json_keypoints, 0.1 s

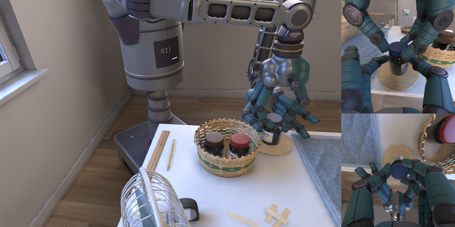R 802 45 119, 0 -1 -100, -63 -78 0, 54, tips 0 -37 231, 37 23 232, 0 45 235, -37 21 233. L 792 50 64, 75 -63 -19, -65 -76 0, 64, tips 0 49 232, 37 -140 226, 0 -43 233, -37 -125 232. Camera 1239 -660 632, -73 44 -53, 55 83 -8
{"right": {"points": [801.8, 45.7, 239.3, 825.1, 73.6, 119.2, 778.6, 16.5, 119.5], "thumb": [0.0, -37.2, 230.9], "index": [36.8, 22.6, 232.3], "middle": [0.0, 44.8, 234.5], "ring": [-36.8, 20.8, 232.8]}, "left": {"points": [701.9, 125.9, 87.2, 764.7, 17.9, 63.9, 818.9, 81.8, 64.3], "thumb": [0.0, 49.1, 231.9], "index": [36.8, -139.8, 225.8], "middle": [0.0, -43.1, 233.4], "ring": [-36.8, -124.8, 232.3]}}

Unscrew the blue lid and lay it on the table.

{"right": {"points": [801.8, 43.8, 240.5, 808.8, 71.5, 120.3, 793.0, 15.1, 120.7], "thumb": [0.0, -11.5, 222.1], "index": [36.9, 12.7, 228.9], "middle": [0.0, 24.9, 229.6], "ring": [-36.9, 14.0, 230.3]}, "left": {"points": [703.6, 128.1, 87.1, 771.4, 25.8, 64.3, 815.8, 78.4, 64.1], "thumb": [0.0, 19.3, 223.7], "index": [36.9, -142.6, 224.2], "middle": [0.0, -2.4, 220.8], "ring": [-36.9, -124.3, 232.5]}}
